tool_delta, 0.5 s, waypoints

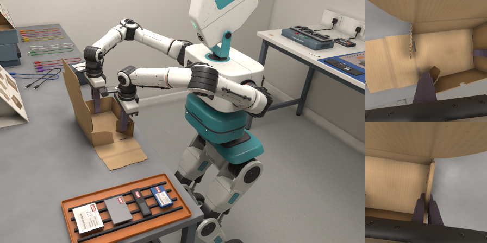R -324 802 1315, 0 100 0, -52 0 85, 9. L -181 776 1145, -12 97 20, -50 -23 84, 0. Base. Camera 1708, 4 54 84, 100 -8 0

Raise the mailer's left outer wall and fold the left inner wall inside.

R501500501500500500491 L529399474488500500500 B500500500
